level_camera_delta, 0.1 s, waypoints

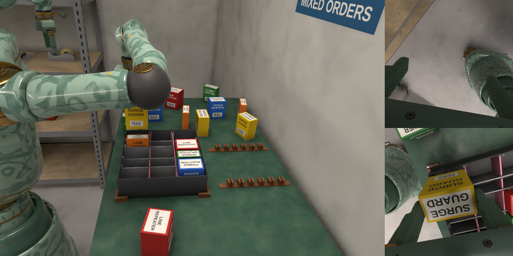R -161 376 799, 0 100 1, 100 0 7, 69. L -618 326 1246, 0 100 0, 60 0 -80, 110. Base. Camera 558, 2 49 87, 100 -5 0

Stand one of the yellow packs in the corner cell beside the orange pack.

R503500493500496501496 L500500500500500500500 B500501500
